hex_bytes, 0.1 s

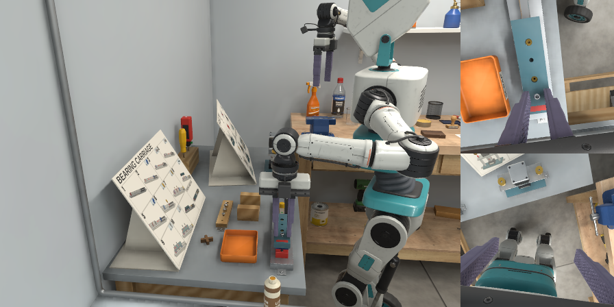R 365 236 1473, 0 100 0, 52 0 85, 128. L 135 547 866, 0 100 0, 99 0 -13, 23. Base. Camera 623, -1 34 94, 100 2 0

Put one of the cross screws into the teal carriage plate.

800800800800800800000800800800800800800D17800800800
